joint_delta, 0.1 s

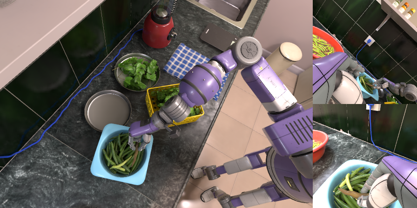R joints -11 111 24 105 76 -30 80, 568 -348 121, 23 44 -87, 88 -47 -1, 0, tips 15 37 124, 16 59 126, 7 44 67, -10 41 60. L joints 69 41 -14 121 95 -63 67, 449 47 298, -28 -93 -24, -96 28 3, 96, tips 15 12 123, 21 -106 124, 4 -106 125, -13 -107 122. Torso joints 424. Camera 648 -238 824, -28 -32 -90, -92 37 15

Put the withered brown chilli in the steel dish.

R521489497476508473518501t502505499i500495499m500500500r500500500
